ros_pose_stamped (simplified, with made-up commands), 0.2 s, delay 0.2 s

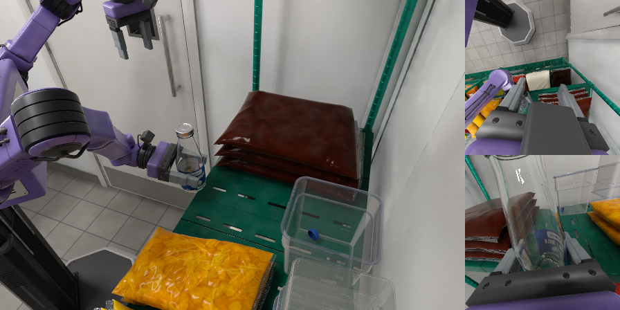R 510 -278 1077, 81 -55 -21, -56 -83 0, 75. L 452 -1 1308, 0 0 -100, 91 41 0, 68. Camera 378 -842 1649, 28 68 -68, 92 -40 -2
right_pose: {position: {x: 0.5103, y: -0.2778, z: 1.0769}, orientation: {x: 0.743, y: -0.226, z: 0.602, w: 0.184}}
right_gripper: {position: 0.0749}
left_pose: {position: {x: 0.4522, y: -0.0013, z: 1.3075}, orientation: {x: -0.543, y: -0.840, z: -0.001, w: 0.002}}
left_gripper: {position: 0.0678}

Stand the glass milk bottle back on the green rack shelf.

right_pose: {position: {x: 0.5658, y: -0.3403, z: 1.0712}, orientation: {x: 0.723, y: -0.285, z: 0.585, w: 0.232}}
right_gripper: {position: 0.0649}
left_pose: {position: {x: 0.4523, y: 0.0000, z: 1.3071}, orientation: {x: -0.543, y: -0.840, z: -0.001, w: 0.002}}
